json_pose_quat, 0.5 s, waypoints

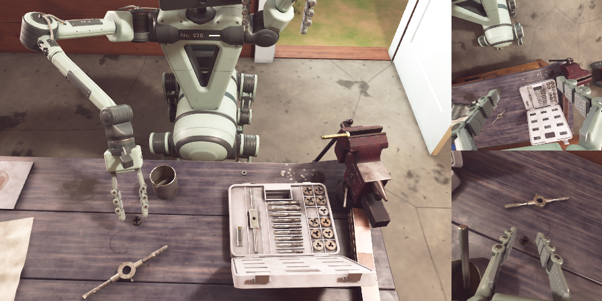R 720 -136 53, 63 13 -76, 20 -98 0, 44. L 436 205 396, 0 0 -100, 0 100 0, 116. Camera 1199 111 903, -63 -1 -78, -3 100 0
{"right": {"position": [0.720, -0.136, 0.053], "rotation": [0.036, -0.934, -0.096, -0.343], "gripper": 0.044}, "left": {"position": [0.436, 0.205, 0.396], "rotation": [0.000, 0.000, 1.000, 0.000], "gripper": 0.116}}

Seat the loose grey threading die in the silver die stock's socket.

{"right": {"position": [0.720, -0.134, 0.024], "rotation": [0.037, -0.934, -0.096, -0.343]}}
